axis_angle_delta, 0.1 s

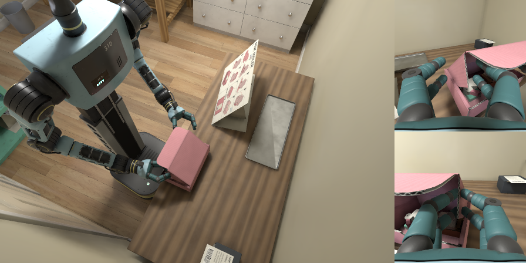R 401 -115 127, 93 35 -4, 35 -93 -5, 0, tips 19 -6 131, 19 7 130, -19 8 130, -19 -6 130. L 366 107 149, 93 -37 -10, -37 -93 1, 50, tips 19 34 131, 19 -32 131, -19 -32 131, -19 32 131. Base. Camera 668 -311 1113, -24 40 -89, 85 53 0

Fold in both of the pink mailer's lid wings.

right position: 0.0 0.0 0.0; rotation: 0.94 -0.31 0.13 0.4; thumb: 0.0 1.8 -1.0; index: 0.0 -2.1 -1.1; middle: 0.0 -2.0 -1.0; ring: 0.0 1.9 -1.0
left position: 3.3 0.6 5.5; rotation: 0.69 0.47 -0.55 10.0; gripper: 5.7; thumb: 0.0 0.2 0.0; index: 0.0 -0.4 0.0; middle: 0.0 -0.5 0.0; ring: 0.0 0.4 0.0
base: 0.0 0.0 0.0
